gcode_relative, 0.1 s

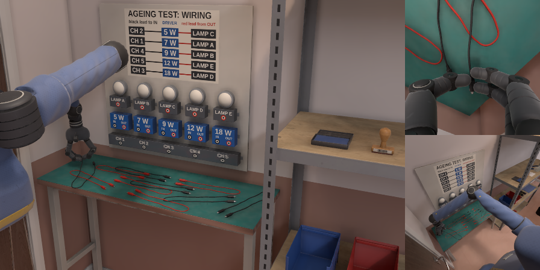R 808 209 34, 10 2 -99, -51 86 -4, 1, tips 0 -14 158, 15 6 160, -15 13 160. Base. Camera -706 -1167 817, 86 41 -32, 43 -90 0

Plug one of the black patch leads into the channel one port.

G91 G1 X-0.3 Y0.2 Z3.6 A0.0 B0.0 C0.0 S0.0
M100 (index) 0.0 -1.0 -0.7
